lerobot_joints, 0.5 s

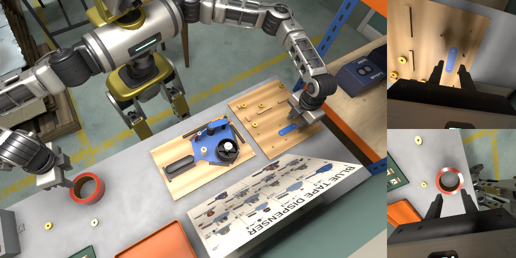R joints 112 103 -96 129 -84 105 -46, 264 -405 1005, 0 0 -100, -96 29 0, 44. L joints 83 45 -85 70 86 -89 -74, 541 315 915, -1 -1 -100, 99 -16 -1, 37. Torso joints 403. Base. Camera 653 -209 1659, -38 26 -89, 61 79 -3
{"right_j1.pos": 112.1, "right_j2.pos": 102.6, "right_j3.pos": -96.3, "right_j4.pos": 129.3, "right_j5.pos": -84.0, "right_j6.pos": 104.8, "right_j7.pos": -45.5, "right_grip.pos": 40, "left_j1.pos": 83.2, "left_j2.pos": 45.1, "left_j3.pos": -84.8, "left_j4.pos": 70.0, "left_j5.pos": 85.8, "left_j6.pos": -88.9, "left_j7.pos": -74.5, "left_grip.pos": 34, "t1.pos": 402.9, "forward.pos": 0.0, "left.pos": 0.0, "turn_left.pos": 0.0}

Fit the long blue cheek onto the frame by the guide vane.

{"right_j1.pos": 112.1, "right_j2.pos": 102.6, "right_j3.pos": -96.4, "right_j4.pos": 129.3, "right_j5.pos": -84.1, "right_j6.pos": 104.7, "right_j7.pos": -45.5, "right_grip.pos": 40, "left_j1.pos": 82.0, "left_j2.pos": 44.8, "left_j3.pos": -87.0, "left_j4.pos": 69.6, "left_j5.pos": 85.7, "left_j6.pos": -85.7, "left_j7.pos": -74.1, "left_grip.pos": 34, "t1.pos": 403.5, "forward.pos": 0.0, "left.pos": 0.0, "turn_left.pos": 0.0}
